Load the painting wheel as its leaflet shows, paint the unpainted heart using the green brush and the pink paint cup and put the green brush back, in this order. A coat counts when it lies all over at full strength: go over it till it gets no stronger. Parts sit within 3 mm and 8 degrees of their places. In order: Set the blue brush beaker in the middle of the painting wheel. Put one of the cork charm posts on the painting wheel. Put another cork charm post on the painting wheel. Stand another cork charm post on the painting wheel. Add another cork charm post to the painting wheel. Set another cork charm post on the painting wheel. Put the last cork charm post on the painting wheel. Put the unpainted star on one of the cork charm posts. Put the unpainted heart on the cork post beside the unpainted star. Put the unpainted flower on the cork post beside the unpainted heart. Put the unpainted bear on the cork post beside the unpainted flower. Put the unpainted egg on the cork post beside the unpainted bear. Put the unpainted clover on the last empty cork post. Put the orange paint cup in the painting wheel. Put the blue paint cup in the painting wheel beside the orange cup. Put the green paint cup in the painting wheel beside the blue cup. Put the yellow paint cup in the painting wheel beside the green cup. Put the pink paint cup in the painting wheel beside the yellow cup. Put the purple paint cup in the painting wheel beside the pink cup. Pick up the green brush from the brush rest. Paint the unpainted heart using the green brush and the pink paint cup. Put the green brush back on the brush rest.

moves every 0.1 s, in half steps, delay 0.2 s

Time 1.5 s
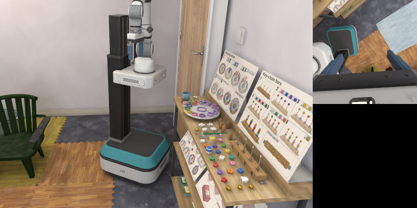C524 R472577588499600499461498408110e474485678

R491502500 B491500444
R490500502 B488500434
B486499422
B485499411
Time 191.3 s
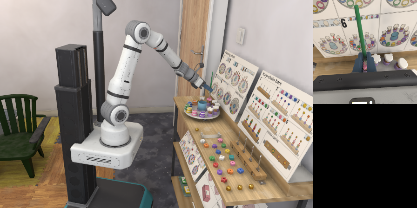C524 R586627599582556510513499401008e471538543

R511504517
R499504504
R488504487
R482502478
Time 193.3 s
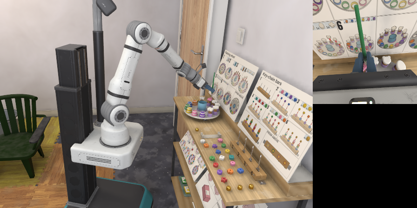C524 R589627597582557510513500401008e472538543

R479502512
R491502513
R503504513
R511504515
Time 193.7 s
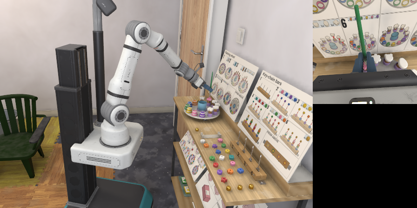C524 R586627599582556510513499401008e471538543

R509504514
R499504504
R490504490
R482502478
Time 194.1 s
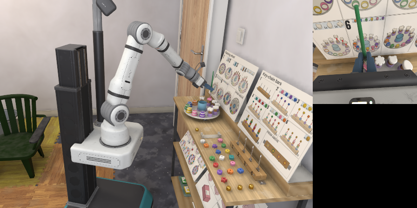C524 R589627602582556510513499401008e473539545

R484502480
hold
hold
R497504495
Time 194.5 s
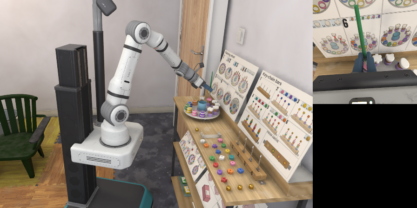C524 R586627600582556511513500401008e471538544

hold
hold
hold
R491502496
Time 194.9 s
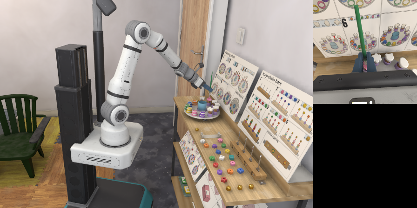C524 R586627599582556510513500401008e471538543

R485502495
R481502494
R482504496
R492502498
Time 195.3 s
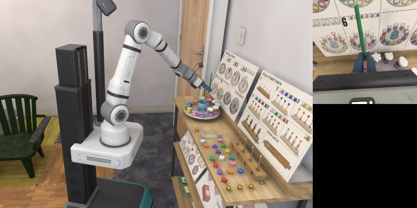C524 R585627599582556510513499401008e470537543

R504502499
R513502498
R513502498
R509504504
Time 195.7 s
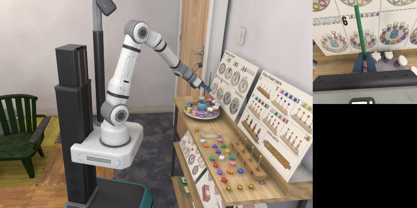C524 R585627599582556510513499401008e470537543

R508504512
R509504518
R509504516
R500504502
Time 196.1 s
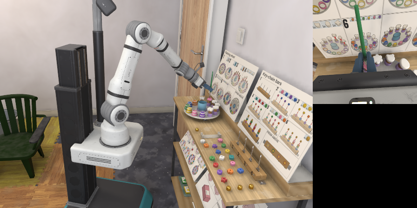C524 R587627601582556510513499401008e472538544

R490504488
R482502480
R484502480
R495504483
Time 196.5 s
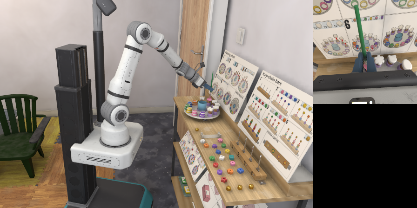C524 R587627601582556511513500401008e472538545

R508504483
R514504480
R514504480
R501504494
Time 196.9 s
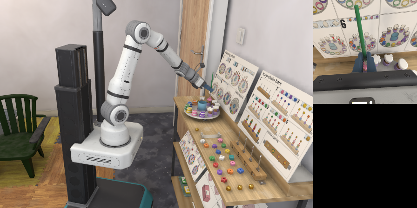C524 R588627598582556511513500401008e471538543

R487502505
R479502512
R479502512
R482502507
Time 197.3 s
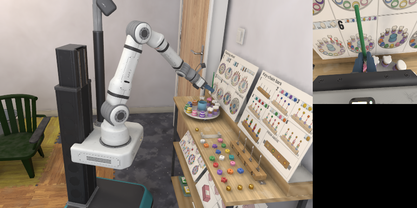C524 R588627598582556510513499401008e472538543

R482504498
R481502494
R481502494
R493504496
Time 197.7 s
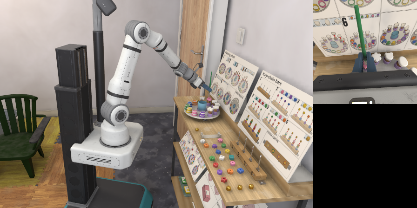C524 R585627599582556510513499401008e470537543

R506502499
R512502500
R512502500
R511504494
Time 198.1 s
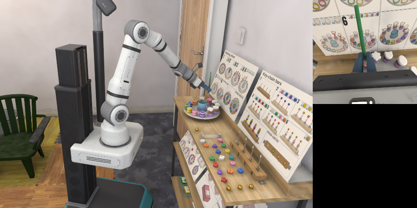C524 R585627599582557510513499401008e470537543

R513504486
R514504480
R514504482
R501502494
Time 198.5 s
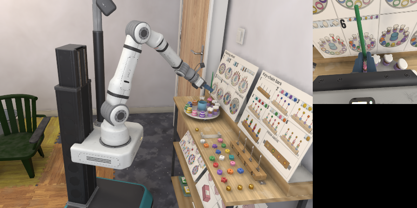C524 R588627598582557510513500401008e471538543

R487502505
R479502512
R479502512
R492502511
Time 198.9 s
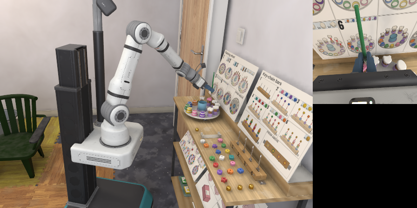C524 R588627598582556510513499401008e472538543

R502502513
R509504516
R509504516
R500504502
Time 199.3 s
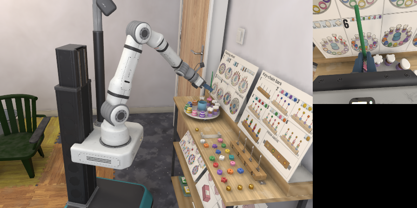C524 R587627601582556510513499401008e472538544

R490502488
R482502478
R486502481
R489502485
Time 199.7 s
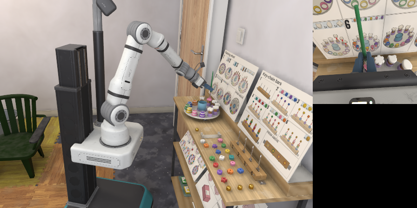C524 R587627601582556510513500401008e472538545

hold
hold
hold
R493504496
R487504495
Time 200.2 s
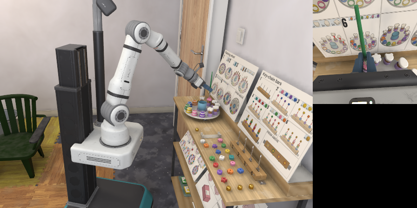C524 R586627599582556510513499401008e471538543

R480504496
R480504496
R490504498
R504504499
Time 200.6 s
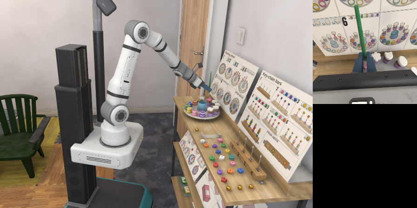C524 R584627599582556510513499401008e470537543

R513504498
R513502498
R509504504
R510504510
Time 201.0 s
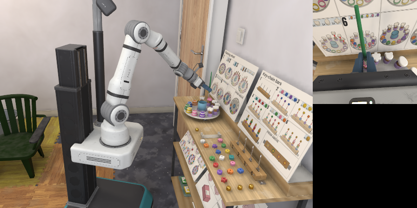C524 R585627599582557510513499401008e470537543

R511504517
R511504518
R499504504
R490504490
